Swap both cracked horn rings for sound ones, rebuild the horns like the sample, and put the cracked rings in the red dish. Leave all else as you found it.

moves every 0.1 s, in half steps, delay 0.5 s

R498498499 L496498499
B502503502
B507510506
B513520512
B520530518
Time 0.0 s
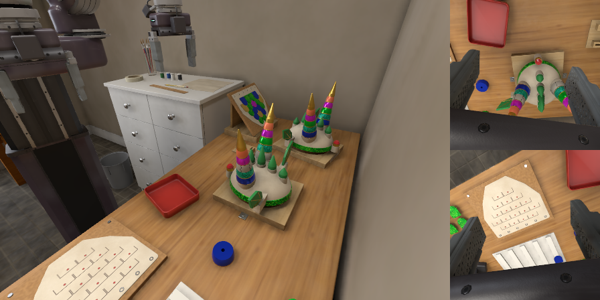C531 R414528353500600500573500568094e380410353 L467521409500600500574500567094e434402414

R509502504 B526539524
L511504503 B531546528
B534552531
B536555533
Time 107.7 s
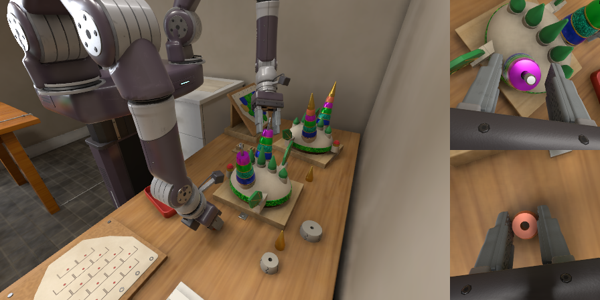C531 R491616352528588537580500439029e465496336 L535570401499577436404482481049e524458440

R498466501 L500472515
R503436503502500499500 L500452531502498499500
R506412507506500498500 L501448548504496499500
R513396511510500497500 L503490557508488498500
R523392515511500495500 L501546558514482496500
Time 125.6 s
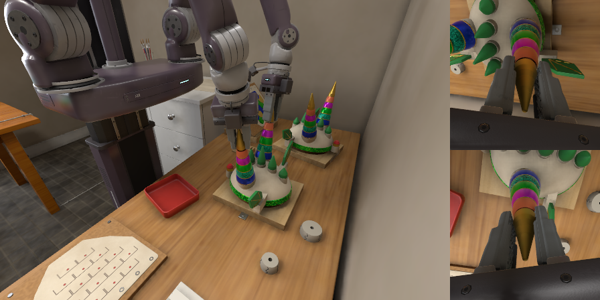C531 R510561364513597522596493472024e473442357 L536560404487597478579524557024e511445431

R500504500518622528500 L500504500484622471500
R500504500516614527500 L498504501484614473500
R500504500511572518500 L498502501491572484500
R500504500504530507500 L498502501496528493500
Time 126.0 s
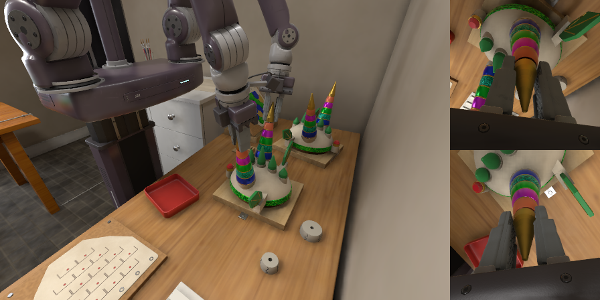C531 R510561364513597521540515409024e474442357 L536560404487597478596507474024e508447432

L498502501499506498500
hold
hold
R500498500 L500498500
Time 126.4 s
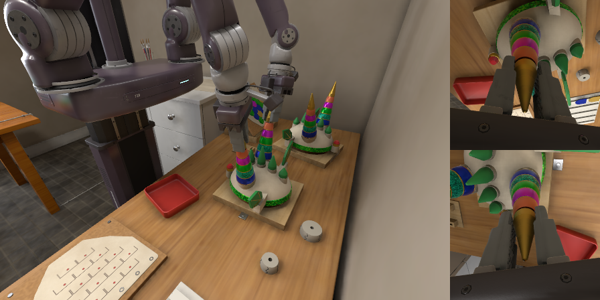C531 R510561364513597521459525412024e475441357 L536560404487597478547486413024e506449432

hold
hold
hold
R498498501 L498498501
hold
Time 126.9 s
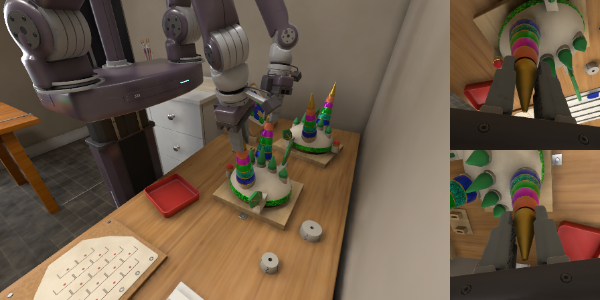C531 R510561364513597521453525415024e475441357 L536560404487597478541485410024e506449433

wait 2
R498498501499492498513 L498498501501492502512
R498500501493452489500 L498500501507452511500
R500502500488408478500 L498502501514408521500
R498504501484384473500 L498502499518386526500
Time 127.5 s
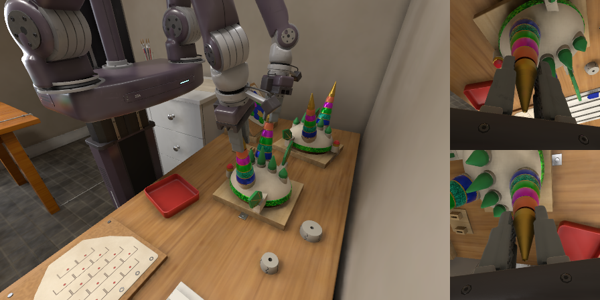C531 R510561364513597521453525415024e475441357 L536560404487597478541485410024e506449433

R498500499484380471500 L496500499518380526500
R498498499484380471500 L496498501518380526500
R496498499484380471500 L498498501516380527500
R496498501482380472500 L498498501516378527500
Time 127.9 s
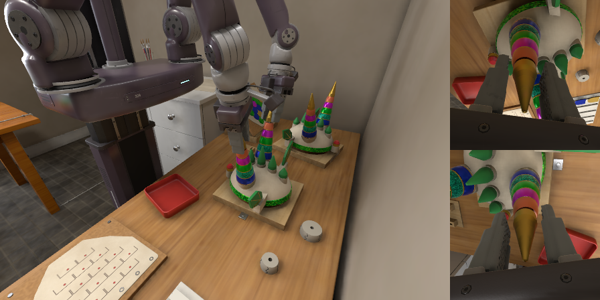C531 R511561364513597521475524406037e475441357 L537560404487597478561490421036e506449433

R498498501482380472500 L498498501518378526500
R498498501482380474500 L498498501518380526500
R498498499484380473500 L498496501516380527500
R498498499484378473500 L498496501516380527500
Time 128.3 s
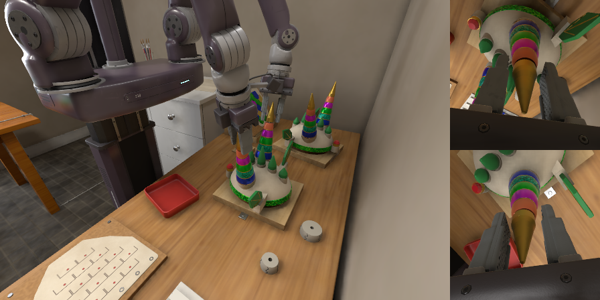C531 R511561364513597522559510420037e474442357 L537560404487597479599512495036e508447431

R496498499484380471500 L498498501516380527500
R496498501484380471500 L498498499516380527500
R498496501484380471500 L498498501516380527500
R498496499482380474500 L498498501516380529500
